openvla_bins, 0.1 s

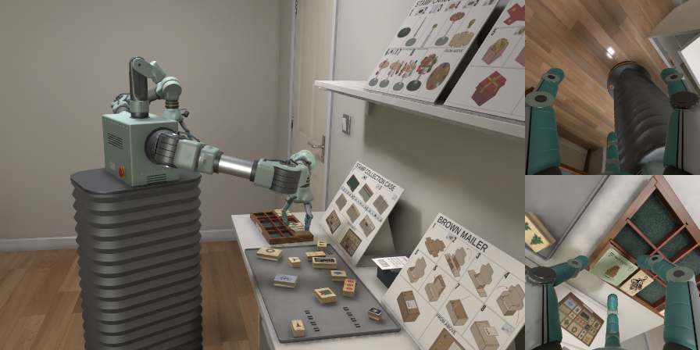R 144 181 1803, -1 96 27, -43 -25 87, 79, tips 0 -47 146, 41 24 147, -41 24 147. L -397 -148 2114, -1 97 25, 100 3 -7, 142, tips 0 82 147, 71 -41 147, -71 -41 147. Base. Camera 1507, 2 -97 -25

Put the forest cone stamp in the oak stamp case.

128 127 128 128 115 124 142 128 128 128 128 128 128 128 128 128 128 128 128 128 128 128 255 128 128 128 128 128 128 128 128 128 128 128 128
